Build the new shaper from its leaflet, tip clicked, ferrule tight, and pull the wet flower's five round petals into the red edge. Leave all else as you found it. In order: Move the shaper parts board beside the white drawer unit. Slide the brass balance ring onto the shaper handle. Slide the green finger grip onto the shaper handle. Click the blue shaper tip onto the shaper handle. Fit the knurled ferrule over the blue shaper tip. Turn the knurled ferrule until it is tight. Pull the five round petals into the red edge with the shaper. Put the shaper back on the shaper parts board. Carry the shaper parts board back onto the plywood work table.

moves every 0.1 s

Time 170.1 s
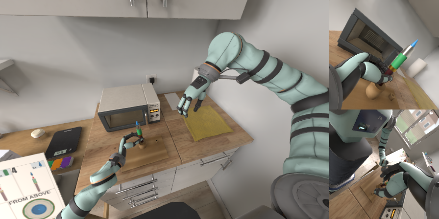C540 R522559320500600500413500450033t513516605i520562605m505563605e603541309 L472609328584507554554500416010t513474606i518451604m504452601e409620224

R483502501500486500500t500507499i499497500m500497500
R475504504500479500500t500502500i500499500m500499500
R468506505500473500500t500507499i500497500m500497500
R460507505499467499500t500498500i501500500m500499500
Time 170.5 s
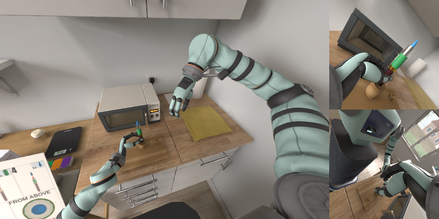C540 R514561322500600499428500430028t513520604i520560605m505561605e589543319 L472609328584507554554500416010t513474606i518451603m504452601e409620224

R455508506499462499500i499500500
R451509507500459499500i500501500
R450510507500458499500
R450510507500458500500
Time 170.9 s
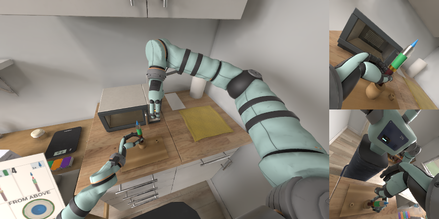C540 R494566325503600498479498402029t513519604i520560605m505560605e557536327 L472609328584507554554500416010t513474606i518451604m504452601e409620224

R451510506500458500500
R458512505500464500500
R468514505501472500500
R482518503502483501500
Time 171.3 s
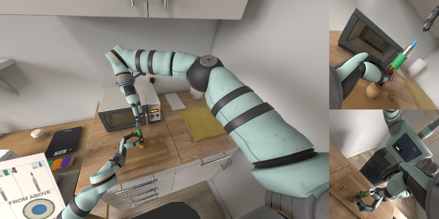C540 R474572328505600498540496409029t513518604i520560605m505560605e524527319 L472609328584507554554500416010t513474606i518451603m504452601e410620224

R494520501501492501500
R501517501
R502512500
R501505499501500500500
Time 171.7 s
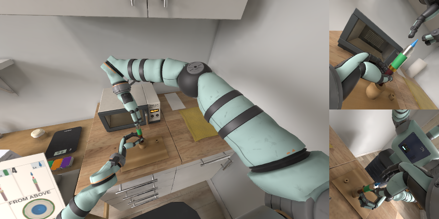C540 R471580329505600499547497412029t513518604i520560605m505560605e520531318 L472609328584507554554500416010t513474606i518451603m504452601e409620224

R501501499
hold
hold
hold
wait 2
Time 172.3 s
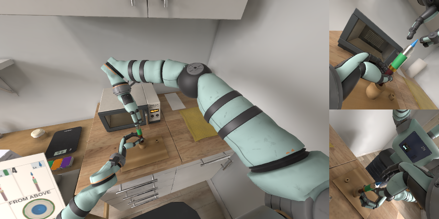C540 R472581329505600499547497412029t513518604i520560605m505560605e521531318 L472609328584507554554500416010t513474606i518451603m504452601e409620224

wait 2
R503498498
hold
R502499499
hold
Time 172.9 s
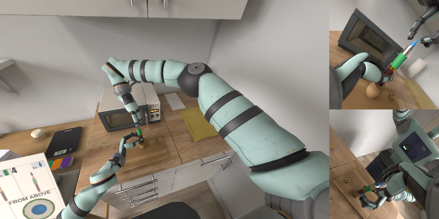C540 R472581329505600499547497412029t513518604i520560605m505560605e521531319 L472609328584507554554500416010t513474606i518451603m504452601e409620224

hold
R502504498
R502509497501500500500
R502511497
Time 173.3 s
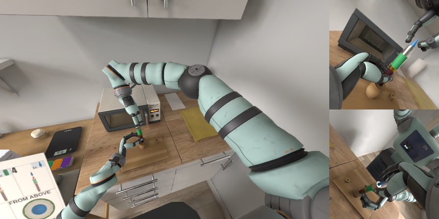C540 R472583328505600500547498412029t513518604i520560605m505560605e522532319 L472609328584507554554500416010t513474606i518451603m504452601e409620224

R501511497501500500500
R501509497
R502507497501500501500
R502504498
